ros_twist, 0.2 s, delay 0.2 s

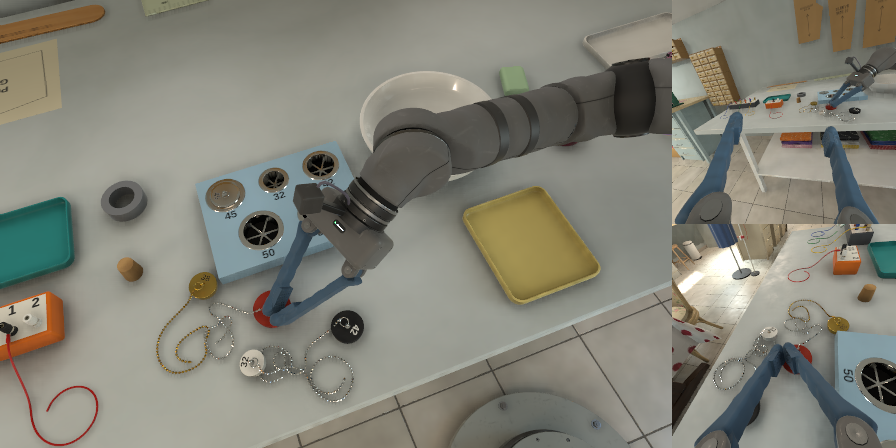R 615 -50 29, 47 67 -57, 82 -58 0, 0. L 489 322 147, 77 -64 -7, -61 -70 -35, 124. Camera 472 110 572, 18 -47 -86, -96 -28 -4

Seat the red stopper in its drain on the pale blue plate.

right_twist: {linear: {x: 0.034, y: -0.018, z: 0.023}, angular: {x: -0.01, y: 0.02, z: -0.33}}
right_gripper: {position: 0.066}
left_twist: {linear: {x: 0.000, y: 0.000, z: 0.000}, angular: {x: 0.00, y: 0.00, z: 0.00}}
left_gripper: {position: 0.124}
